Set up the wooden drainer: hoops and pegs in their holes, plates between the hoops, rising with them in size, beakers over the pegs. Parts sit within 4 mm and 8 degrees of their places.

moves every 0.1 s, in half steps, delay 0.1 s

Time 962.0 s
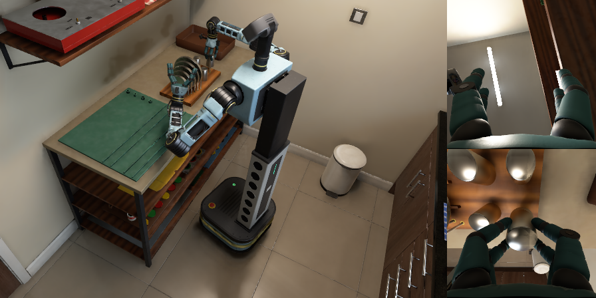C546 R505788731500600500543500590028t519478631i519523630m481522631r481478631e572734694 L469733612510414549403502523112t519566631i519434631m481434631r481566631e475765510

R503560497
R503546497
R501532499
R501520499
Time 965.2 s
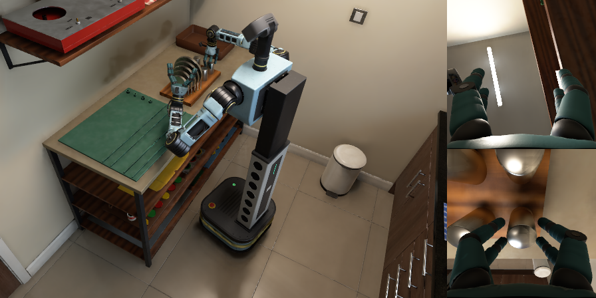C546 R505794732500600500543500590050t518467631i519533631m481533631r481467631e572737694 L469733612510414549403502523112t519566631i519434631m481434631r481566631e475765510

R534416529
R547412543
R557410554
R564410558
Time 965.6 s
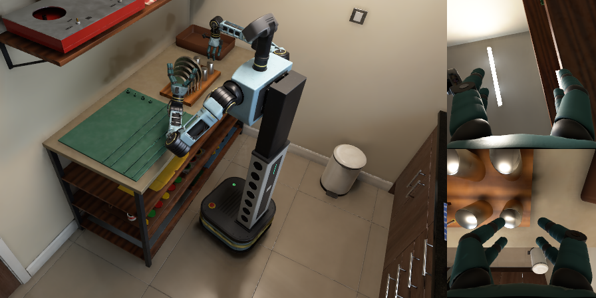C546 R511780738500600500543500590050t518467631i519533631m481533631r481467631e576731696 L469733612510414549403502523112t519566631i519434631m481434631r481566631e475765510

R564410558
R565410560
R558418553
R547434541
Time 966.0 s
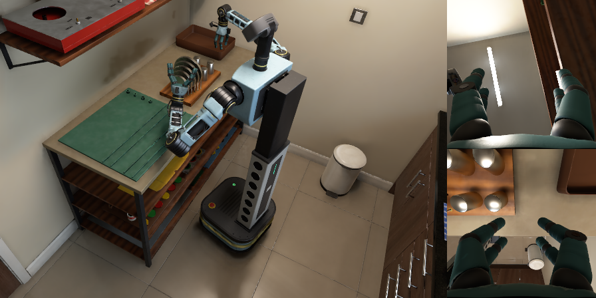C546 R523764749499600500543501590050t518467631i519533631m481533631r481467631e578724697 L469733612510414549403502523112t519566631i519434631m481434631r481566631e475765510

R533454527501502499500
hold
hold
hold
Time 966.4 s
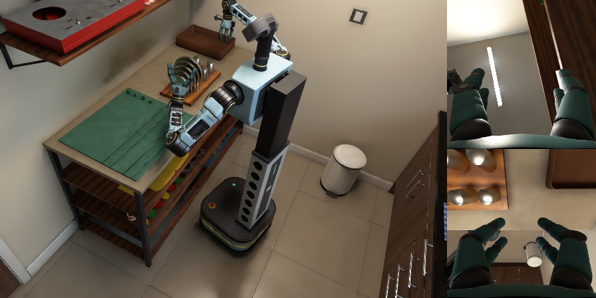C546 R526760752500600500543500590050t518467631i519533631m481533631r481467631e578721697 L469733612510414549403502523112t519566631i519434631m481434631r481566631e475765510

hold
hold
hold
hold
